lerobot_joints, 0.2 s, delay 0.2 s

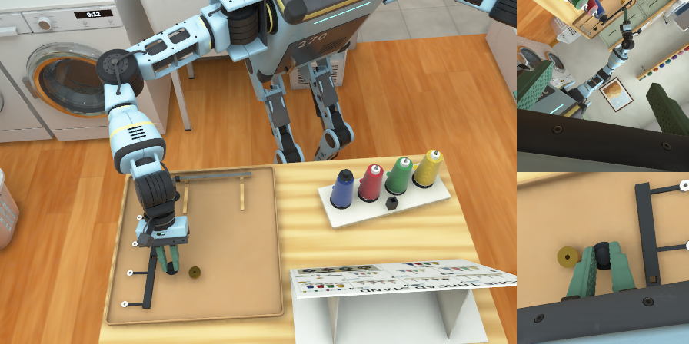R joints 116 89 -101 88 -104 49 28, 496 -659 55, 46 -20 -87, -37 -93 1, 17. L joints 115 27 -56 41 133 -105 52, 616 184 317, -27 -89 -38, 50 -46 73, 110. Torso joints 385. Base. Camera 954 -587 1008, -52 20 -83, 44 89 -6
{"right_j1.pos": 116.1, "right_j2.pos": 89.1, "right_j3.pos": -101.2, "right_j4.pos": 88.5, "right_j5.pos": -104.3, "right_j6.pos": 49.4, "right_j7.pos": 28.1, "right_grip.pos": 15, "left_j1.pos": 115.0, "left_j2.pos": 27.5, "left_j3.pos": -55.8, "left_j4.pos": 41.0, "left_j5.pos": 133.4, "left_j6.pos": -104.6, "left_j7.pos": 51.6, "left_grip.pos": 100, "t1.pos": 384.9, "forward.pos": 0.0, "left.pos": 0.0, "turn_left.pos": 0.0}

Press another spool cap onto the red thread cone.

{"right_j1.pos": 115.8, "right_j2.pos": 91.9, "right_j3.pos": -97.5, "right_j4.pos": 105.1, "right_j5.pos": -112.8, "right_j6.pos": 56.7, "right_j7.pos": 41.4, "right_grip.pos": 0, "left_j1.pos": 115.0, "left_j2.pos": 27.4, "left_j3.pos": -55.8, "left_j4.pos": 40.9, "left_j5.pos": 133.4, "left_j6.pos": -104.6, "left_j7.pos": 51.6, "left_grip.pos": 100, "t1.pos": 384.9, "forward.pos": -0.1, "left.pos": 0.2, "turn_left.pos": 0.0}
